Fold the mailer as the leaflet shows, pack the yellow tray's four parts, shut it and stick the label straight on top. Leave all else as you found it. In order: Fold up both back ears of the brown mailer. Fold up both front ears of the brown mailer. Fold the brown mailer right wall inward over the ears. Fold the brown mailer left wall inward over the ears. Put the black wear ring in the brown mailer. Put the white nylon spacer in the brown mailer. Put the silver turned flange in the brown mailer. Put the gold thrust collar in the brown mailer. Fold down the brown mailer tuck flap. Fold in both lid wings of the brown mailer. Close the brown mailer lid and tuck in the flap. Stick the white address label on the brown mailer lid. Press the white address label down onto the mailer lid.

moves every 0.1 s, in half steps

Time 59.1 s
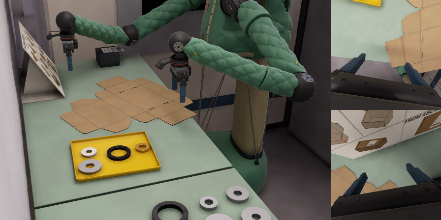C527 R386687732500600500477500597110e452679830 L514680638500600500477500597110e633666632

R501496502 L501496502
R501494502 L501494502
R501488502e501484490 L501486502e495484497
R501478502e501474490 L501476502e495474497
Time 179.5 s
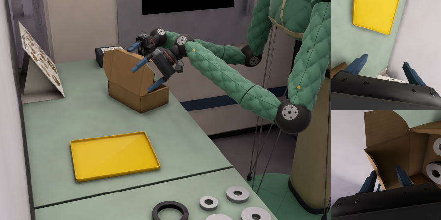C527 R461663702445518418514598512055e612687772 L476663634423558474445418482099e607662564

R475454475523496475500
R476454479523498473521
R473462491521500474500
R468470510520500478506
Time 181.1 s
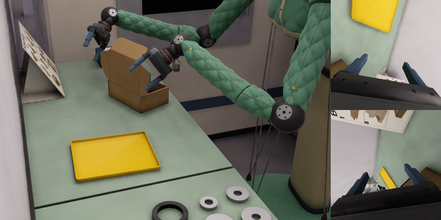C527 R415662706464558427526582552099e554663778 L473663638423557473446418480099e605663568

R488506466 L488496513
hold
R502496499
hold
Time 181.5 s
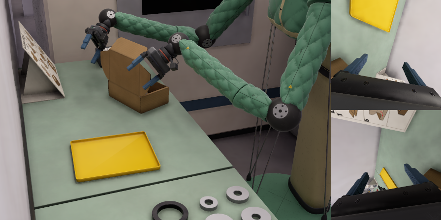C527 R414663703464558427526582552099e553662775 L471663639423557472446418480099e602663570

hold
L502498500
hold
R502496499
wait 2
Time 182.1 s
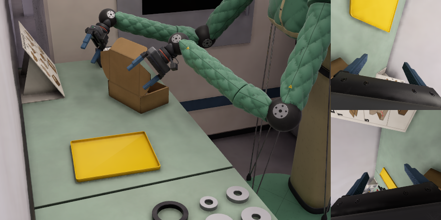C527 R414663703464558427526582552099e553662775 L471663639423557472446418480099e602663570

hold
R508496494500504502500 L499498506500496500500
R513496489500508502500 L493498511500492500500
R513498489500510500500 L495496511500492500500
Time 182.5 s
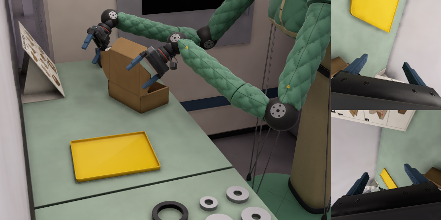C527 R415663701461557428527582551099e555664774 L470663640424557469447418478099e601664572

R510496494500510500500 L500496508500492500500
R512498501500506500500 L506496510500492500500e493512529
R519498505500506500500 L511498515502492500500e502522542
R526498511499508498500 L517498523501492502500e510534558
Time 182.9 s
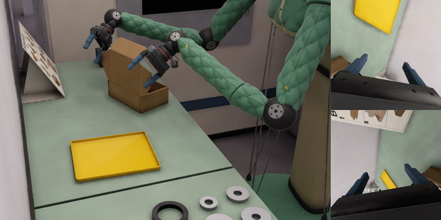C527 R417663703457558431529581550100e558666775 L472663642426558466447419477099e601667577

R534498513497510497500 L522496528501488502500e507532560
R540498514496514499500 L524498535501486502500e499524560
R544500513498516500500 L523498541501484502500e503530577
R552500505499514498500 L516498550501486502500e508538599
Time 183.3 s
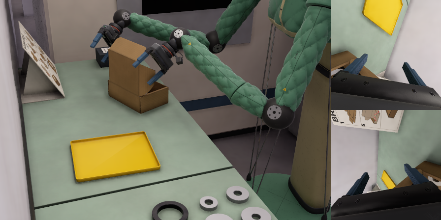C527 R426663706451558434533582547099e566670778 L477663650429558460449418472099e603673590

R557500496499510498500 L507498553501488502500e507536609
R556498483498504500500 L494496554501496502500e502526598
R550496476500494500500 L485498550502506500500
R539496471500480500500 L482496539502518500500
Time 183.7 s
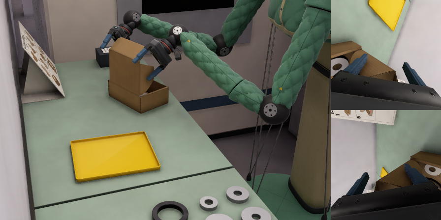C527 R436663703452558434533582547100e575675778 L474663661428558461449418472099e604679608

R525498473500470500491 L481498524500530500492
R515506475498466500500 L481506512501534502500
R505512481499468498487 L485512502501532502485e499486446
R511508497500472498500 L502510507502526500500e503488455
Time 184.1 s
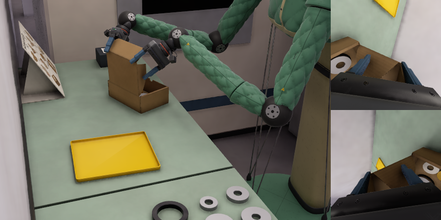C527 R439664699469557424521582553084e570671782 L471664663421557478445418485084e604677600

R524504512500482500490 L520506518502518500490e508496477
R535504525500492500500 L532506527500510500500e511506499
R539512533500498498491 L540512531500504498491e515510512
R543516540 L546516537e521514522
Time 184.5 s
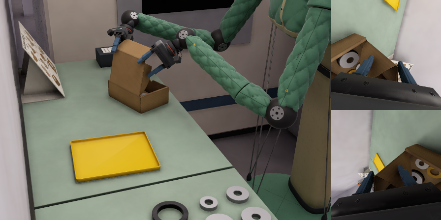C527 R446665706474557422518582554066e573671787 L478665670419557484444418488066e608677597

R548524545502500499494 L554524541500498498493e527516525
R552532546 L557532544e531516524
R553538545 L555540541e535516524
R550546538 L550548538e536514520
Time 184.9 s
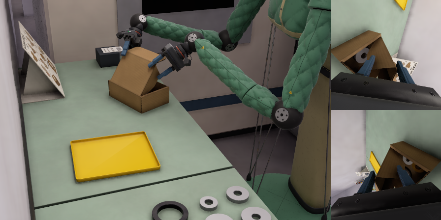C527 R456673715474558423518582555060e584674795 L489673679420557483444418488060e615681602

R545552534 L545552534e533514517
R533548525 L532546527
R521536516 L521534516
R511518507 L511518507
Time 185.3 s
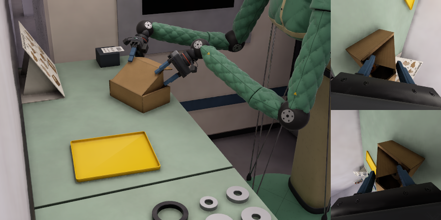C527 R462682721474557422518582555061e594676799 L495683684420557483444418488060e622683605

R506506501
L502498500
hold
hold
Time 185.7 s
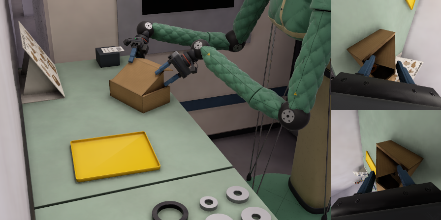C527 R462683721474558423518582555061e595676799 L495683684420557483444418488060e623684605

R482488512500500500505 L516486477500502500507
R464478526500500500509 L526478455e515492456
R460466527502506499500 L517482440503502495500e508486444
R464452518505512497500 L498492437507506487497e496484445
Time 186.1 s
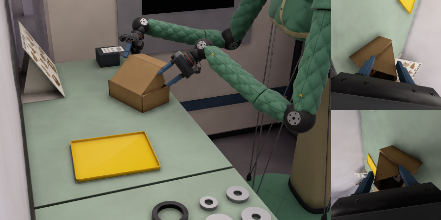C527 R455678725473559424521581555070e589674800 L498680675421560485441420488060e626682598

R473434508510522494500 L472506431511512480500e478478441
R480416499515530491500 L453516426515516473487e459470436
R483404494517536490500e456488485 L440520421517518467500e445462434
R484402490517538490500e449488474 L439520424519518466490e441458441
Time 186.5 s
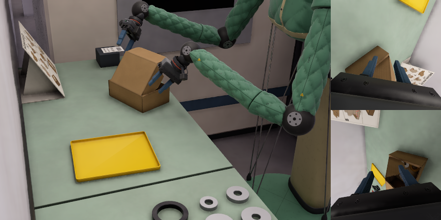C527 R450660725461568438539573556070e582672800 L487684659435576501425435488037e619676584

R489404487517538490500 L437520432519518466500e436458451
R496414483515534491500 L437520447519520466490
R513438472512526493500 L438522486519520466500
R533464459507516496500 L435524527519520466489
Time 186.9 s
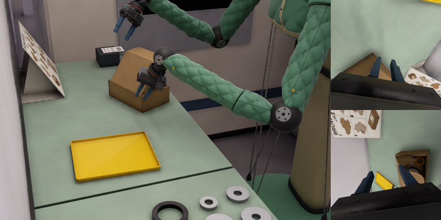C527 R450645720453576455555565553070e573669794 L473690652457588521410458492017e605668577

R548488450502508499500 L437526558519520466500
R556502442 L438524571517518465493
R561506439 L446520575517518467500e394470576
R561506439 L454514575516516471493
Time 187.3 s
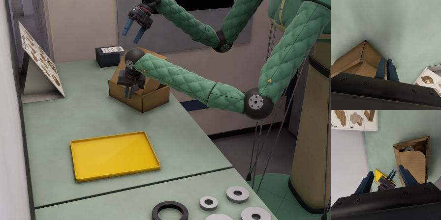C527 R462646709453577457557564552070e577673788 L460695666484592537402482501000e584664591

R562506435 L459510570515516473500
R559506439 L464508567515514475500
R536502464 L480502538508508486500
R514500485 L497498514
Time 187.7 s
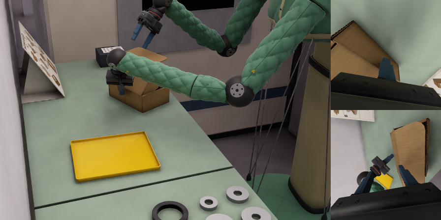C527 R471647699452577457557564552070e582677783 L453697678501589545400497508000e570658604

hold
hold
R502496499
hold
L501498496
